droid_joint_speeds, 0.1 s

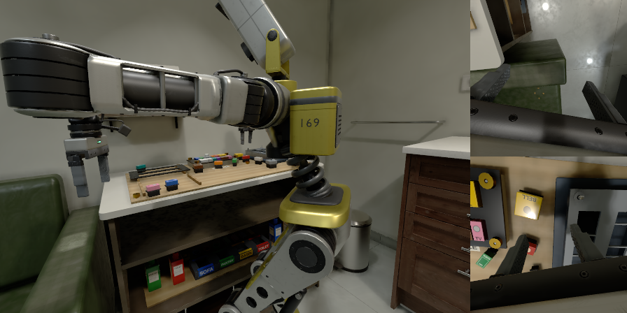R joints 95 74 -93 67 -90 87 5, 451 -566 924, 9 -2 -100, -21 -98 0, 63. L joints 103 74 -100 107 -86 91 -107, 403 364 926, 0 0 -100, -65 76 0, 110. Torso joints 356. Base. Camera -172 624 1075, 50 -84 -18, -86 -51 -4

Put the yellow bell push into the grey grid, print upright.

[-0.14, -0.35, 0.05, -0.46, 0.11, 0.04, -1.57, 0.42, 0.00, 0.00, 0.00, 0.00, 0.00, 0.00, 0.00, 0.00, 0.000, 0.000, 0.000, 0.00]
